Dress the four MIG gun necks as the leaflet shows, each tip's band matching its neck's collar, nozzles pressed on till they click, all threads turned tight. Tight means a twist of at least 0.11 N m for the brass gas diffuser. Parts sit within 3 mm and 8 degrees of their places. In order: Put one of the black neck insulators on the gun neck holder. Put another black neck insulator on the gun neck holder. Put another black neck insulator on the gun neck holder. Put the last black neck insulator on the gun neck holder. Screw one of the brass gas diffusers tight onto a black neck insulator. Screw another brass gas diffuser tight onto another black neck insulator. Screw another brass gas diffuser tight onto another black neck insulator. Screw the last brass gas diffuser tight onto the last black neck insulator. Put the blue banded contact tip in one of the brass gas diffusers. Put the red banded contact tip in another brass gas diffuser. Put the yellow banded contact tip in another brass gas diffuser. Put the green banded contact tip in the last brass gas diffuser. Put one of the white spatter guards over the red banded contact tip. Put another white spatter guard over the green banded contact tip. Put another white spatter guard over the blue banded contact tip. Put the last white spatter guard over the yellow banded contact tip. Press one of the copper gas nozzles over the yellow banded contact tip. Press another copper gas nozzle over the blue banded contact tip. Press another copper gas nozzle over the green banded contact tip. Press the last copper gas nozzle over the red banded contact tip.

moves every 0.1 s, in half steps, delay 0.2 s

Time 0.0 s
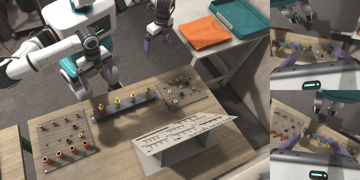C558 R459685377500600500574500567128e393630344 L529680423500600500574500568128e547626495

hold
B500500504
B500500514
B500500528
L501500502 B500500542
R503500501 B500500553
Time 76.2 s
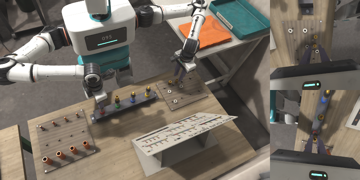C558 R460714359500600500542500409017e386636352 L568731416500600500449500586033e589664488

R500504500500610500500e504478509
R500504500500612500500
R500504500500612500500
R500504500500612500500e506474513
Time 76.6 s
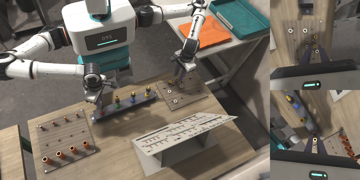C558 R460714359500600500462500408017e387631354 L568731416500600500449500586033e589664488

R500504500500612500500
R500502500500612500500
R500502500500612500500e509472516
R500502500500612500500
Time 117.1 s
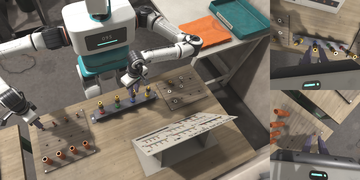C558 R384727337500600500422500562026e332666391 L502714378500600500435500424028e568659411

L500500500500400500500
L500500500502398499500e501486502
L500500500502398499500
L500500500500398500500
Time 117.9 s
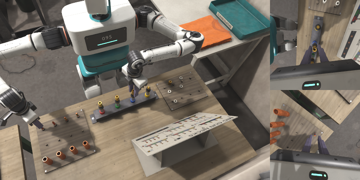C558 R384727337500600500422500562026e332666391 L502714378500600500573500432028e568654412

L500498500500400500500
L500500500501406502500
L500500500500420500500
L500500500500452500500
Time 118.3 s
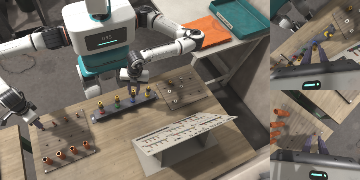C558 R384727337500600500422500562026e332666391 L502714378500600500600500501028e568651412

hold
L500500500500498500500
L500500500500500500472
hold
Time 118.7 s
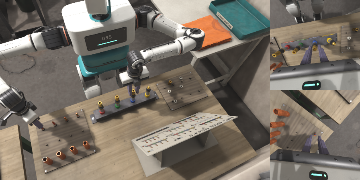C558 R384727337500600500422500562026e332666391 L501714378500600500592500538028e568650413

hold
hold
hold
hold
L503500501500506500500
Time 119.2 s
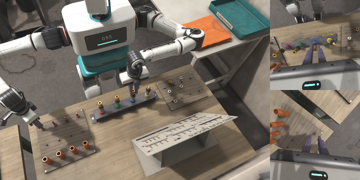C558 R384727337500600500422500562026e332666391 L501714378500600500592500539018e568650413

L503500501500534500500e501496502
L503500501500566500500
L503500501500588500500
L503500501500598500500
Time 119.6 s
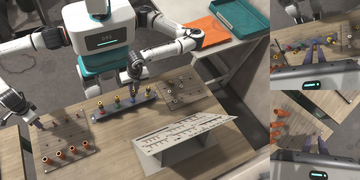C558 R384727337500600500422500562026e332665391 L501714378500600500596500528018e568650413

L503500501500602500500
L503500501500602500500e502510499
L504500500500602500500
L504500500500604500500
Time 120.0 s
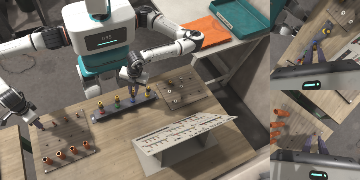C558 R384727337500600500422500562026e332665391 L501714378500600500592500460018e568653412

L504500500499604498500
L504500500499602498500e499508498
L504500500500602500500
L506500499500602500500
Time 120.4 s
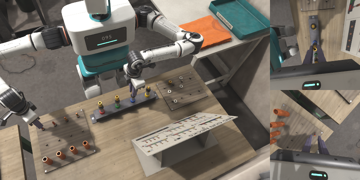C558 R384727337500600500422500562026e332665391 L501714378500600500538500408018e568656411

L506500499499602498500e503504501
L505500497497602499500
L505500497497604499500
L505500497499604498500
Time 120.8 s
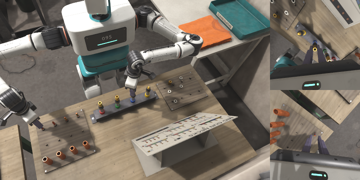C558 R384727337500600500422500562026e332666391 L501714378499600500464500407018e568658411

L505498497499602498500
L505498497498602501500e501500502
L504498498498602501500
L503498497497602499500
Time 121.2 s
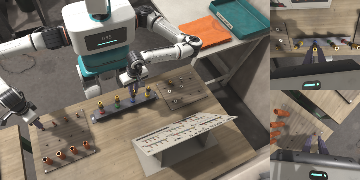C558 R384727337500600500422500562026e332665391 L501714378500600501409500458018e567660411

L503498497497602499500
L503498497498602501500
L503498497500594500500
L503498497500580500500
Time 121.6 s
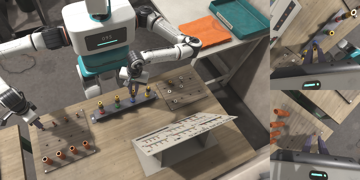C558 R384727337500600500422500562026e332666391 L501714378500600500405500533018e567661411

L501498497498550501500e501494502
hold
hold
hold
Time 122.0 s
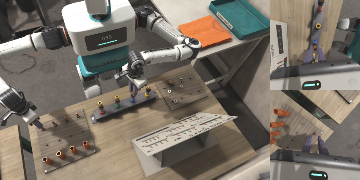C558 R384727337500600500422500562026e332666391 L501714378500600500438500578018e567662410

L501498497500500500510
hold
hold
hold
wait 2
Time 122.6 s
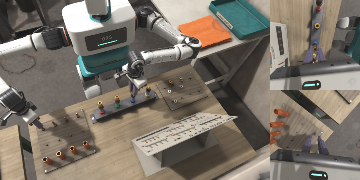C558 R384727337500600500422500562026e332666391 L501714378500600500439500579019e567662410

L501500502500494500500
L501500502500464500500
L500500500500430500500
L500500500500406500500
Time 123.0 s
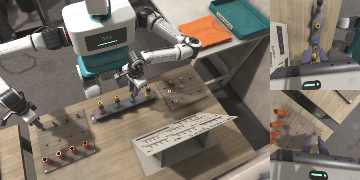C558 R384727337500600500422500562026e332666391 L502714378500600500437500578028e567662411

L500500500500394500500
L500500500500392500500
L500500500500392500500
L500500500500390500500e501486502
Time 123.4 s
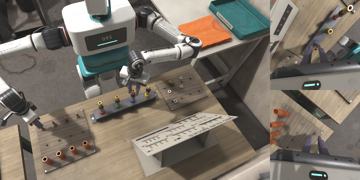C558 R384727337500600500422500562026e332666391 L502714378500600500403500524028e568661411

L500500500500390500500
L500500500502390499500
L500500500502390499500
L498500501500392500500e498486501
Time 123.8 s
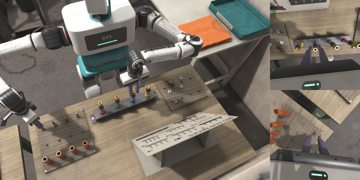C558 R384727337500600500422500562026e332665391 L502714378500600500416500445028e568659411

L498500501500392500500
L500500500500390500500
L501500497500390500500
L500500500500390500500e502484504
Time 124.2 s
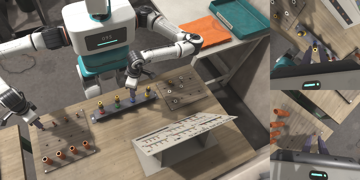C558 R384727337500600500422500562026e332666391 L501714378500600500483500401028e568657411

L500500500500390500500
L500500500500392500500
L500500500500392500500
L500500500502390499500
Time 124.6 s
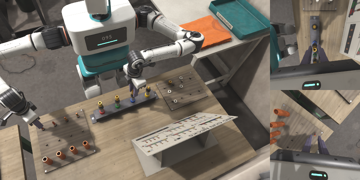C558 R384727337500600500422500562026e332665391 L502714378500600500561500421028e568654412

L500500500500390500500e499484503
L500500500500390500500
L501500502501392502500
L500500500501400502500
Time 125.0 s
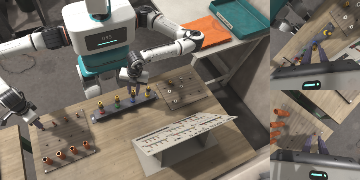C558 R384727337500600500422500562026e332665391 L502714378501600500600499491028e568652412

L500500500500414500500e500482504
L500500500500448500500
hold
L500500500
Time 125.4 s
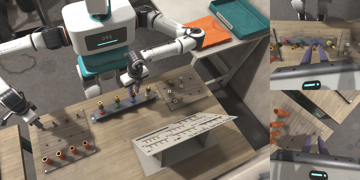C558 R384727337500600500422500562026e332665391 L502714378500600500579500561028e568649413

L500500500500500500472
hold
hold
hold
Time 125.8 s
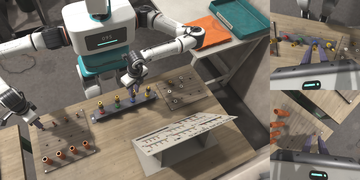C558 R384727337500600500422500562026e332665391 L502714378500600500574500567028e568648413

hold
hold
L501500502500506500500
L501500502500534500500
L501500502500566500500
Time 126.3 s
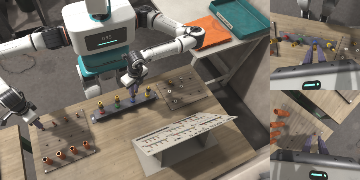C558 R384727337500600500422500562026e332665391 L501714378500600500574500567018e568648413

L501500502500588500500
L501500502500600500500
L503500501500602500500
L503500501500602500500e499508498
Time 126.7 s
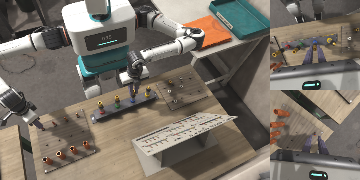C558 R384727337500600500422500562026e332666391 L501714378500600500595500531018e568651413

L503500503500604500500
L503500503500604500500
L505500502499602498500
L505500502499602498500e499506498
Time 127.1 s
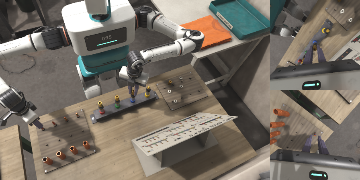C558 R384727337500600500422500562026e332666391 L501714378500600500590500456018e568653412

L505500502499604498500
L504500500499604498500
L506500499499602498500
L506498499499602498500
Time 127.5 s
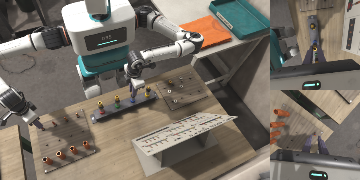C558 R384727337500600500422500562026e332665391 L501714378499600500534500406018e568656412

L506498499499602498500e500502500
L506498499499602498500
L505498497499604498500
L505498497497604499500
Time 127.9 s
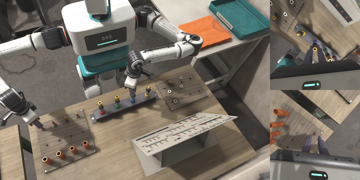C558 R384727337500600500422500562026e332666391 L501714378499600500460500408018e568658411

L505498497498602501500
L505498496498602501500e503502503
L505498496497602499500
L505498496497600499500
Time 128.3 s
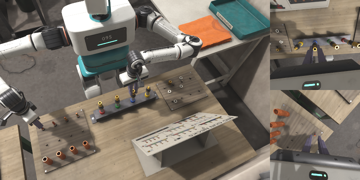C558 R384727337500600500422500562026e332666391 L501714378500600501407500462018e567660411

L503498497498594501500
L503498497498582501500
L503498497498550501500
hold
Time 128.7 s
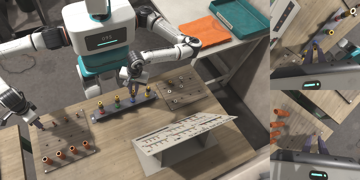C558 R384727337500600500422500562026e332666391 L501714378500600501406500534018e567662411

L504498498499502498500
hold
L504498498500504500500
L504498498500534500500
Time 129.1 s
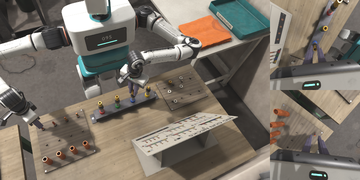C558 R384727337500600500422500562026e332666391 L501714378500600500416500554017e567662411

L504498498499560498500
L504498498499546498500e500494500
L502498499500518500500
hold
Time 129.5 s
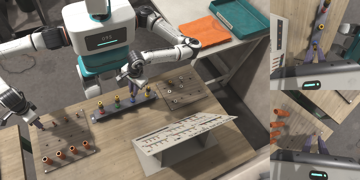C558 R384727337500600500422500562026e332666391 L501714378500600500431500572017e567663410

L501498497500502500500
hold
hold
L502498499500506500500
L502498499500512500510
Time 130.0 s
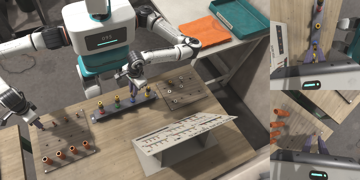C558 R384727337500600500422500562026e332665391 L501714378500600500437500577017e567662410

hold
hold
L501498497
L501500497500496500500
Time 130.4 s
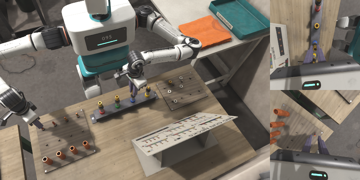C558 R384727337500600500422500562026e332665391 L501714378500600501440499580017e567662410

L500500500499472498500
L500500500500448500500
L500500500500460500500
hold
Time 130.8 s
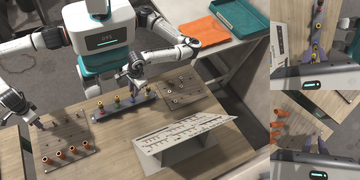C558 R384727337500600500422500562026e332665391 L502714378500600500434500575027e567662410

hold
L498500501500500500473
hold
L500500500
hold
